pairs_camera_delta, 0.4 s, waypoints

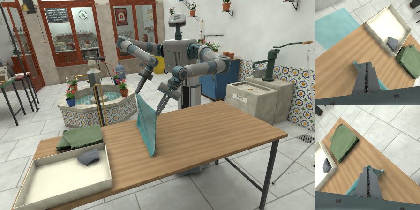R -157 -112 1456, -48 86 15, 48 11 87, 3. L 0 47 1047, -48 86 15, -86 -50 12, 3. Base. Camera 728, -7 -92 -39

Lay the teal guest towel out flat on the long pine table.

R: position x=+134 y=+68 z=+78 rotation rx=+2.3 ry=-2.5 rz=-2.2 grip=+3 | L: position x=+134 y=+68 z=+77 rotation rx=-0.7 ry=+3.9 rz=-1.0 grip=+3 | base forward=+0 left=+0 turn_left=+0.0
